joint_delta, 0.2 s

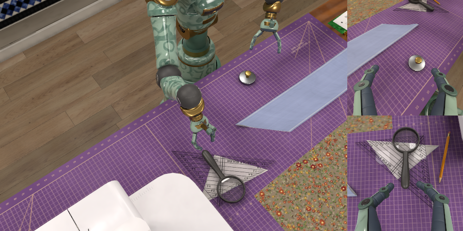R joints 45 23 11 91 21 -109 80, 489 -333 96, 47 0 -88, 0 -100 0, 33, tips 0 -22 96, 0 22 97. L joints 102 53 -105 143 -131 51 -32, 337 34 114, 48 -52 -71, -73 -68 0, 80, tips 0 46 96, 0 -45 97. Torso joints 398. Camera 859 -655 1072, -44 26 -86, 58 81 -5

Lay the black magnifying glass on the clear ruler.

R489522512573533434523501t500500500i500500500 L503500501500504500499499t500499500i500500500 T499
